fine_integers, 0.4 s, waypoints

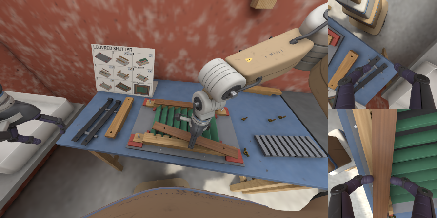R 299 -153 78, 1 -1 -100, 89 -46 1, 33, tips 0 -27 131, 0 23 129. L 307 362 187, 0 0 -100, -43 90 0, 53, tips 0 35 146, 0 -35 146. Base. Camera 97 -6 528, 64 -7 -76, -10 -99 0
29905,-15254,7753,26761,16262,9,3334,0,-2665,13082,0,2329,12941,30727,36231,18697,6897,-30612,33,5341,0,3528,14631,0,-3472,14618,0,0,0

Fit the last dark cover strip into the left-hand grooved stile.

29524,-11658,7090,24822,19125,172,1861,0,-1547,12548,0,768,12169,30731,36231,18710,6897,-30611,30,5363,0,3527,14636,0,-3574,14620,-5,8,-4
